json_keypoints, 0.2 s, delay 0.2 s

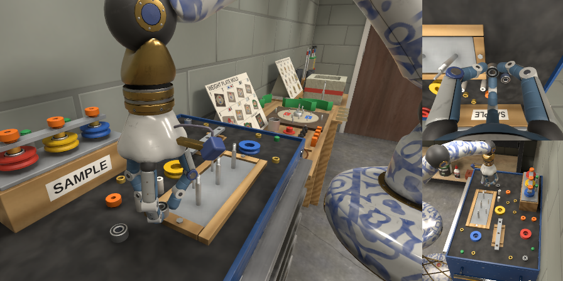R 443 353 58, -1 0 -100, 49 87 0, 21, tips 0 -19 146, 16 9 146, -16 10 146. Base. Camera 234 569 295, 45 -79 -41, -87 -50 1
{"arm": {"points": [443.6, 352.8, 178.4, 432.3, 335.4, 58.5, 452.7, 371.3, 58.4], "thumb": [0.0, -19.0, 146.1], "index": [15.7, 8.8, 145.8], "middle": [-16.3, 9.6, 146.2]}, "base": [0.0, 0.0, 0.000]}

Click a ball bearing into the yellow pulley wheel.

{"arm": {"points": [501.7, 277.9, 183.3, 494.5, 267.1, 63.3, 507.5, 289.6, 63.4], "thumb": [0.0, -14.4, 144.7], "index": [10.2, 6.3, 143.8], "middle": [-10.7, 5.6, 143.7]}, "base": [0.0, 0.2, 0.000]}
